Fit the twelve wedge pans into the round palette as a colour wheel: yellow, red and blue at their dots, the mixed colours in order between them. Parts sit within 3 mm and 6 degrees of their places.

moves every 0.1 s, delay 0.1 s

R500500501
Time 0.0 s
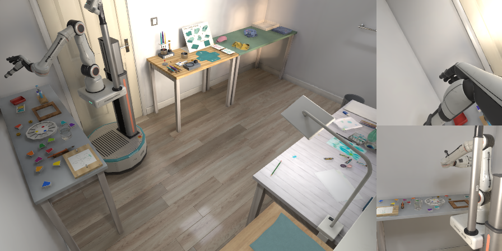C540 R182700652407532484474469591136t521485675i530648677m506649678r482650673l460647646e293651719

Ri499500500m500497500
Ri497500500m500473498r500485502l500497502
Ri494500500m501438479r501441491l502469509
Ri493500499m502425446r502417458l509424494
Rm503448440r503433425l510416454
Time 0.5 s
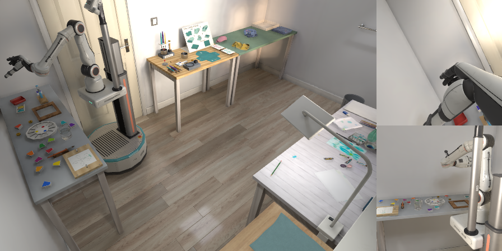C540 R182700652407532484474469591125t521485675i526648677m506614672r482623674l461636651e293651719

R500499501m502480460r502472437l506449436
Rr501496469l501488453
Rm500499491r501500493l500502480
Ri500501500r500500497l501502492
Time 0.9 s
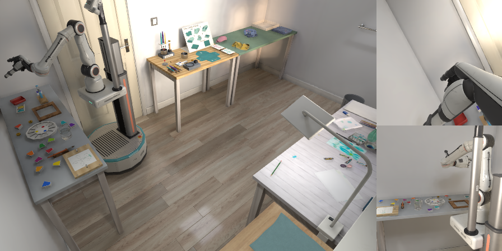C540 R182700652407532484474469591097t521484675i522643678m509562612r485557597l469554592e293651719

R499503505500500497500t500506501i500496500r500500498
R497507513501501492500t500511501i500490500
R493513522502501485500t500514501i500488500
R491518530503501480500t500513500i500489500
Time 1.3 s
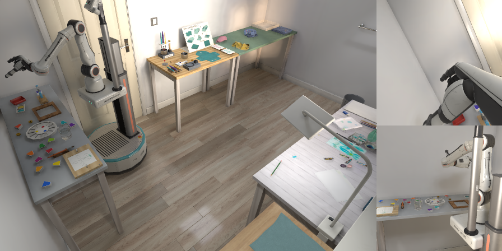C540 R181702655408537485473470591087t522491676i522637678m509562606r486557594l470556585e293651720

R489523536505502476500t500512500i500488500
R488526539506502473500t500512500i500489500
R487528540506501472500t500512500i500489500
R486529540507500472500t500511500i500489500
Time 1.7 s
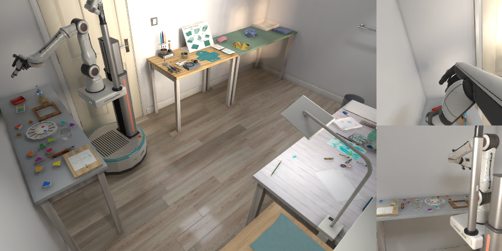C540 R177714670426567491466474590063t522508677i522621678m509562606r486557594l470556585e297651727

R485530541508500472500t500510500i500495500
R485532541508500473500t500503500i500496500
R485535540509500473500t500503500
R484537541510499473500t500503500
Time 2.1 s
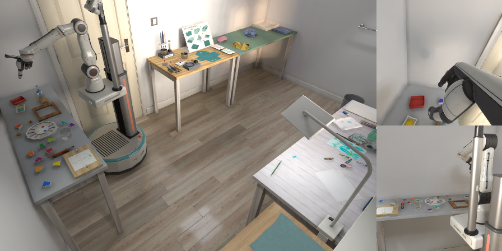C540 R173729687459591499456482588046t522520677i522612678m509562606r486557594l470556585e295651724

R483540541510498474500t500504500i500495500m500500499r500500499
R484541541510498475500t500512499i500487498m500500496r500501496l500500497
R484544541511498475500t500501500i499500500m501500500r500501500l500499500
R485546539512497476500m500500501r500500502l500500501
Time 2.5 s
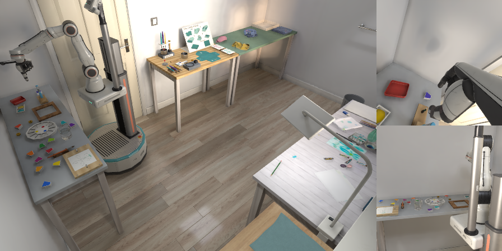C540 R168746706499599512448489585036t522525676i522605678m509562604r486557592l470556584e279653716

R486549537512496477500
R487551535511496479500i500502500r500500501
R490548529509496484500
R493543522508497488500
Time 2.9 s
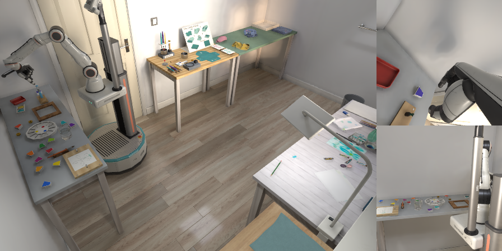C540 R164766723532590528441496581040t522524677i521609678m509562605r486557594l469556585e255662710

R496533513505498493500
R499524507503499498500
R501512503501499500500
R501506500
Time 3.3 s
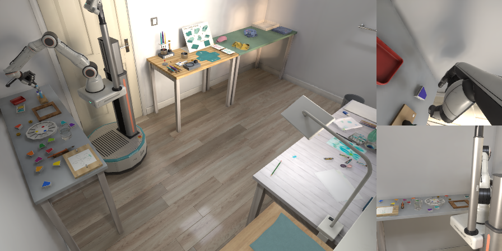C540 R162781730543583536439498579041t522524677i521610678m509562605r486557594l469556585e242670708

hold
R501500500
hold
hold
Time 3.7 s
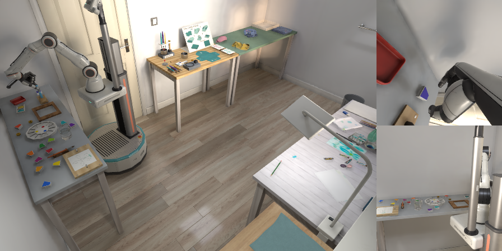C540 R162783730543583536438498578041t522524677i521610678m509562605r486557594l469556585e241671708

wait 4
R502498500
hold
hold
hold
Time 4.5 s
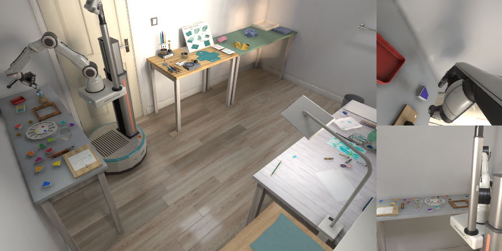C540 R162783730543583536438498578041t522524677i521610678m509562605r486557594l469556585e242671708

R500509500t499505500i500496500
R500519499500501501500t499510500i500491500
R500525499t500513500i500487500
R500523499500501500500t500512500i500487500
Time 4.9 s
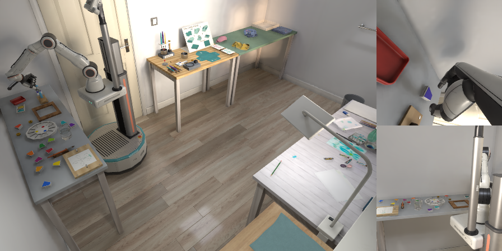C540 R162788729543583536439498579030t521531677i521603678m509562605r486557594l469556585e240672708

R500517500t500510500i500487500
R500510501t500501499i500497499
R501504501t501505499i501493498m500500498r500500498l501500498
R502501500t501510498i501490497m500500495r500500496l501501496
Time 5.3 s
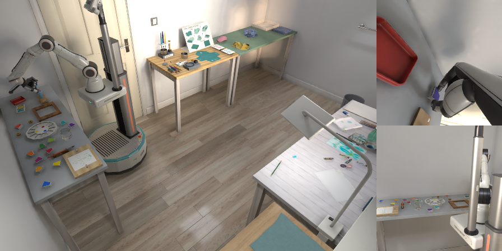C540 R162795729544583536439498579016t521540676i522592678m509562605r486557594l469556585e236676706

R501500500i501490498r500500496
Rm500500495r500500496l501501496
Rt501510497i501489497m500500496r500500496l501501497
Rt502511497m500500496r500501496l501501497
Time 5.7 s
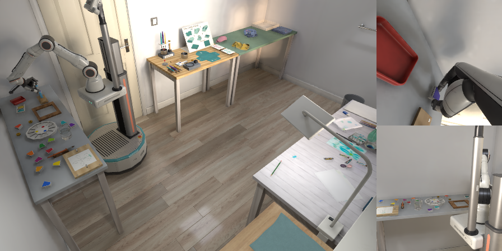C540 R162795729543583535439498579013t521541676i522590678m509562599r486557589l470557580e236676706

Rm500500496r500501496l500501497
Rm500500496r500501496l500501497
R501498500m500500496r500501496l500501497
R501488498500499500500m500500496r499501496l500501497
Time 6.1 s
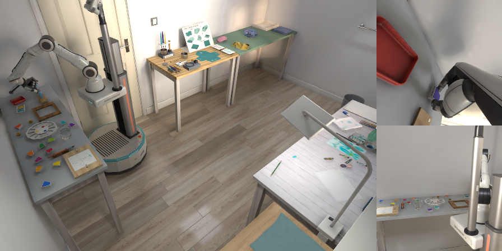C540 R162795729543583535439498579013t521541676i522590677m509562594r486558584l470558576e236676706

R501476494500498500500
R500465484500495500500m500502498r499502498l500501498
R498461473500491500500
R498461460501486500500
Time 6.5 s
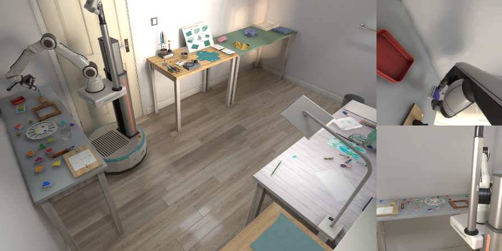C540 R161785725541583538435498576014t521541676i522590677m509563590r485560580l469560573e240673706

R498465451501483500500
R500472446500480500500
R502477444499479500500
R504481442499478500500
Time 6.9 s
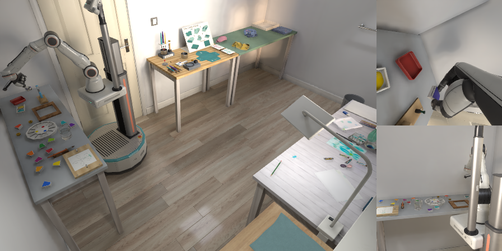C540 R159771703529583548417497555014t521541676i522590677m509564589r485560580l469560572e250667701

R506484440499476500500
R509488441500475500500
R513490441499475500500
R517492441499474500500
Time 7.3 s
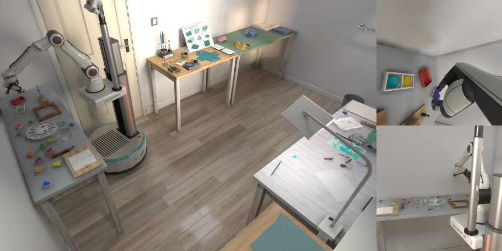C540 R161765678510582556402497522014t521541676i522590677m509564589r485560580l469560572e259663697

R520493443499473500500
R524496444498472500500
R527498447498472499500
R531500451498472499500t500511497i502489497m500500499r500501499
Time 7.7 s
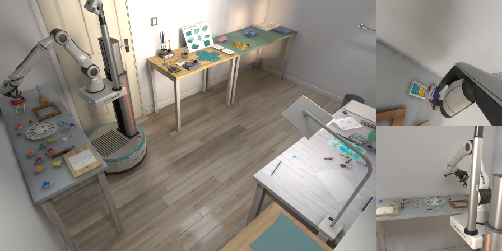C540 R169762653487582556402497481014t522541676i522590677m509564589r485560580l469560572e269660696

R533501454498472500500
R538502456498472500500
R540504460499473499500
R544506462499472499500
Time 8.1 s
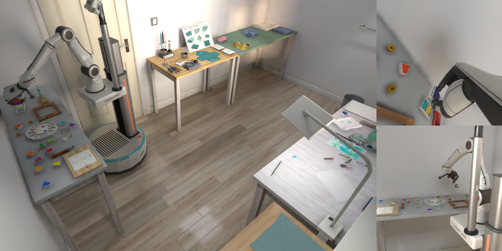C540 R183763632465582546418497443014t521542676i522590678m509564589r486561579l469560572e278656699

R547507465498472499500
R550508468498472498500
R552509471499473498500
R553511475499474499500
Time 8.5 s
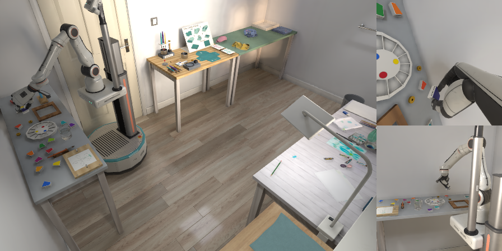C540 R202766615450582528449498414014t521542676i522590678m509564589r486561579l469560572e285654705

R554513478499474498500
R555515481499475498500
R555516483499476498500
R552518487500479498500
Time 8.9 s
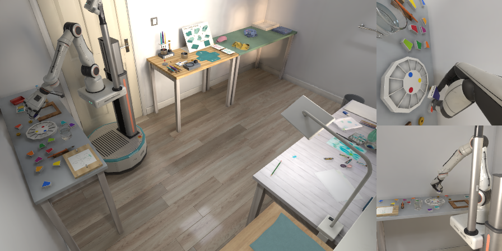C540 R226771604443582507484498401014t521542676i522590678m509564589r486561579l469560572e290653710

R546519490500481498500
R538519493500485498500
R529519496500489498500
R518516498499492498500
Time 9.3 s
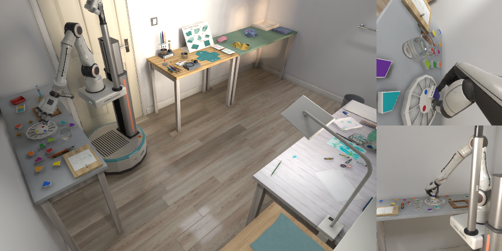C540 R245779599443582493510499400014t521542676i522590678m509564589r486561579l469560572e291653709

R510513500
R504508501
R501504500500499499500
hold
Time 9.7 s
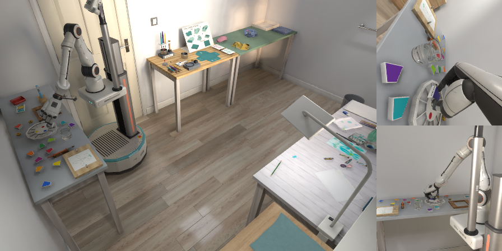C540 R249784598445583490515498401014t521542676i522590678m509564589r486561579l469560572e291653706

hold
hold
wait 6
R499500502
hold
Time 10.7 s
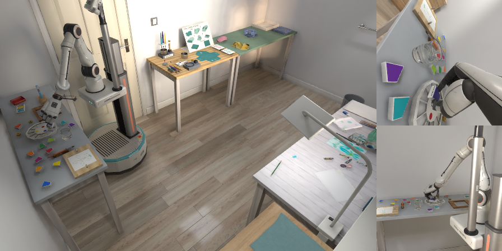C540 R249784598445583489516498401014t521542676i522590678m509564589r486561579l469560572e291653705

R499499502
hold
hold
R499503502500500497500
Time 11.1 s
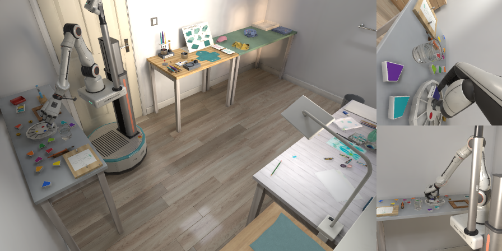C540 R248784598445583489516498401014t521542676i522590678m509564589r486561579l469560572e291653706

R499508504500500494500
R499510504500500493500
R500509503501500494500
R500507501501500496500
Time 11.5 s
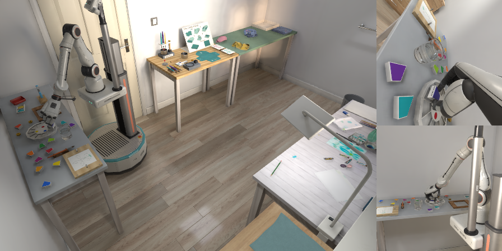C540 R249788599452587490516497401014t521542676i522590678m509564589r486561579l469560572e289654704

R500505500501501497500
R499503500
R498502501500500500500
R497502501499500502500
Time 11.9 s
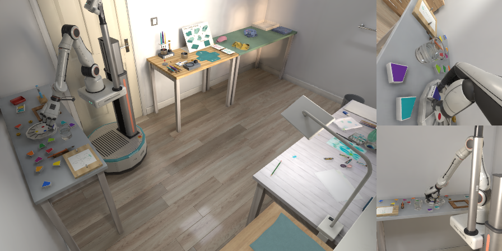C540 R249791599455589491515498401014t521542676i522590678m509564589r486561579l469560572e288654702

R497502501498499504500
R500503501498499506500
R502504502498500507500
R501502502499500505500
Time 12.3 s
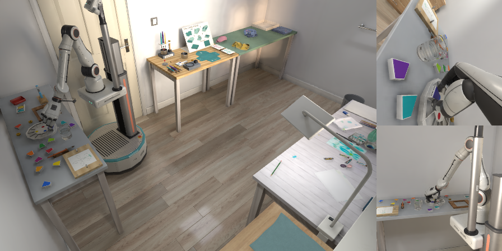C540 R248792599449585489516497401014t521542676i522590678m509564589r486561579l469560572e288655701

hold
hold
hold
R500500501t501505499i501495499
Rt500501500i500499500
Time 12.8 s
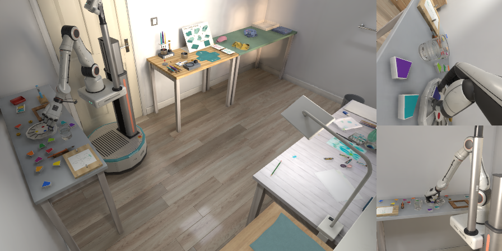C540 R248792599446584488516497401014t521542676i522590678m509564589r486561579l469560572e289655700

R500500501t500499500i500501500
Rt500499500i500501500
Rt500498500i500502500
R500498501t500497500i500503500
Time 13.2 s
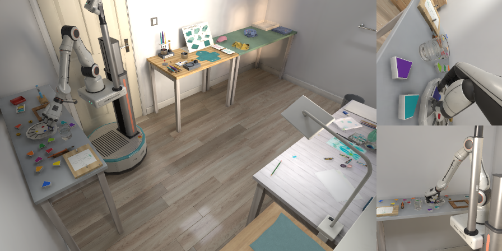C540 R248793599447584489516497401017t521540676i522592678m509564589r486561579l469560572e289655699

R500494501t500491500i500509500m500498506r500498505l501498504
R500490501t500486500i499514500m500497510l500499505
R500484500498501499500t500488500i499513500m500499512r500496506l500498504
R501480496497502498500i500508500m500500509r500498507l501497505
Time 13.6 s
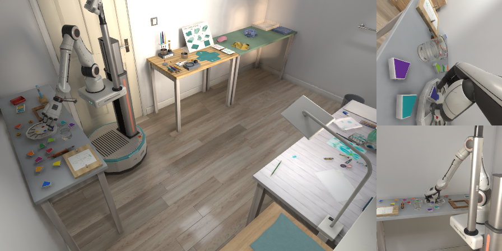C540 R248790599447584488516496401033t521528676i521604678m509561597r486559584l469558576e289654701

R504477486498503493500m500501506r500499506l501497505
R508476475499502488500t501498500r500501505l501500503
R512482465503495489500r500500503l501500502
R514491460508487492500m500500501r500500503l501500503
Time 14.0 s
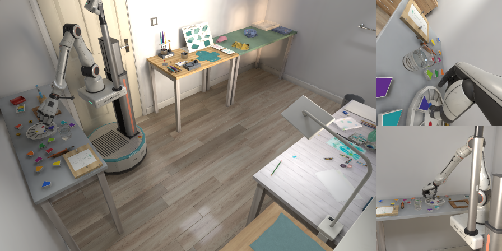C540 R251781591457589488513493401041t521523676i522609678m509562604r486557591l469556581e290653705

R515497458508486491500
R515499460506490488500l500500502
R512499468503496486500
R506500479501501486500
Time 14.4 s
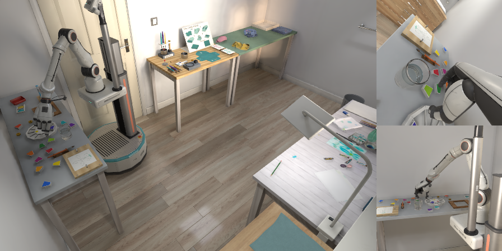C540 R258781574472596493529501404042t522523676i522609678m509562605r486557594l470556584e286658692

R503500488499503488500
R502501493499503492500
R501501497
R500501500499501498500
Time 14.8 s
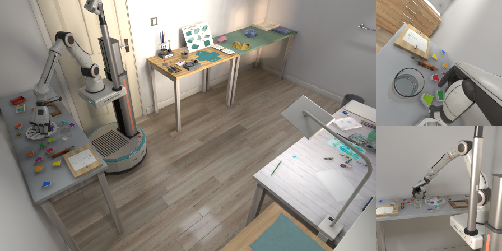C540 R260782568486599494525498403042t522523676i522609678m509562605r486557594l470556585e282661685

hold
hold
R500499501
hold
hold
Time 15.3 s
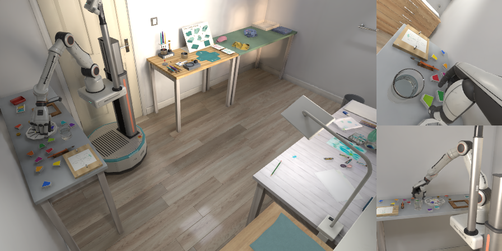C540 R260783568487599494524497403042t522523676i522609678m509562605r486557594l470556585e282661685

hold
R499509503t500506500i500495500
R499520504t500512500i500489500
R499527504t500512500i500488500
R500525503t500510500i500488500
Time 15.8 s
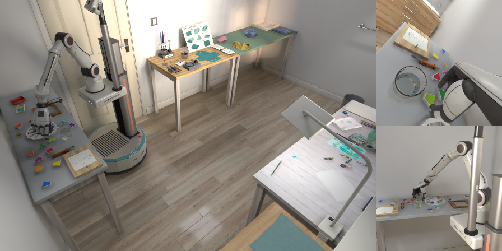C540 R260787569487599494524497403033t522529676i522604678m509562605r486557594l470556585e281662683

R500519502500500500500t500509500i500489500
R500510502t500509500i500495500
R500503501t500498500
R500501502t500500499i500496498m499500499r500500499l501500499
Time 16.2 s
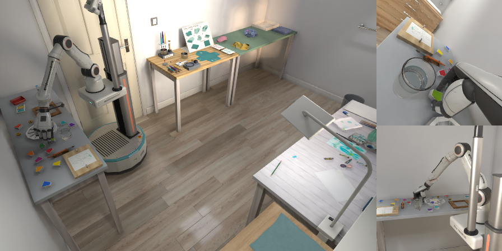C540 R260796569487599494525497403016t521540677i522592678m509562605r486557594l470556585e280665679

R500501501t501504498i501491497m500500495r500500496l501500496
Rt501510498i501489497
Ri501491498m500500495r500500496l501501496
Rt501511498i501491498m500500496r500500496l501501496
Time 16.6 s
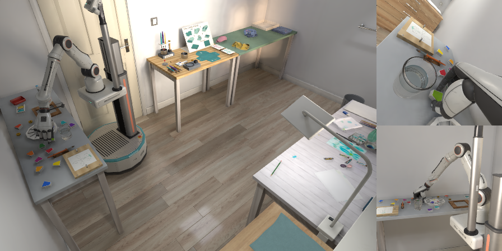C540 R260796569487599494525497403015t522539676i522589677m509562601r486557590l470556581e280665678

Rm500500496r500500496
Ri502490498m500500496r500501496l500501497
R500497502m500500496r500501496l500501497
R498488502500498500500i501490497m500500496r500501496l500501497
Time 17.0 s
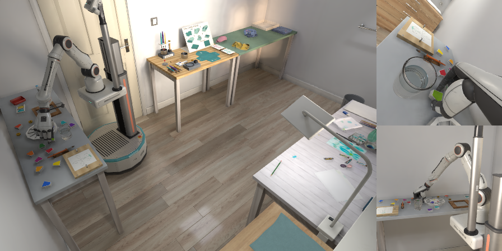C540 R260796569487599494525497403015t522539676i522589678m509562596r486557586l470557577e280665679

R495477503500496500500m500500496r500501496l500501497
R486468506500490500500m500501496
R477465509500482500500r499502498l500501498
R469470511500477500500
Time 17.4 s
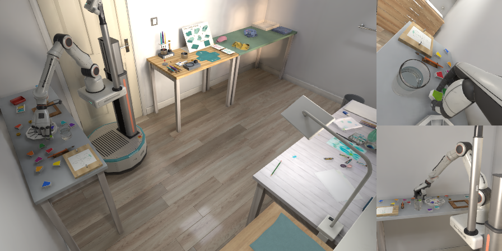C540 R257788570487599493532497405015t522539676i522589677m510563591r486558581l469558573e279663683

R465477512500474500500
R463485513501473499500r500502499
R463491513501473499500
R464497513501473500500
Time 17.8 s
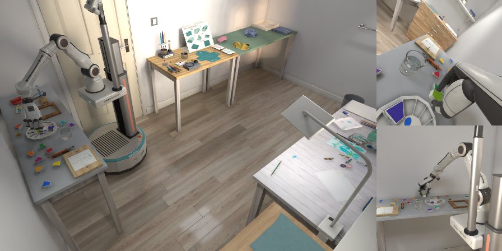C540 R243778574490599488564497423015t522539676i522589677m510564589r486560580l469559572e270665683

R465501513501474500500
R469507511501477500500
R475512509501481500500
R484515507501488499500
